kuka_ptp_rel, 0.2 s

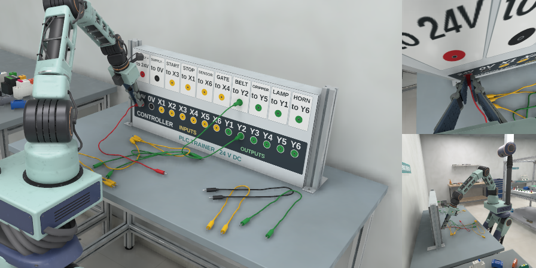R joints -39 44 -19 84 -3 27 34, 678 242 132, 49 -3 -87, -6 -100 0, 11. Torso joints 347. Base. Camera -715 -863 796, 79 46 -41, 52 -85 6

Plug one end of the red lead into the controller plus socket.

PTP_REL {A1 0.09, A2 0.01, A3 0.08, A4 -0.07, A5 0.01, A6 0.06, A7 -0.07}
GRIP(27.4)
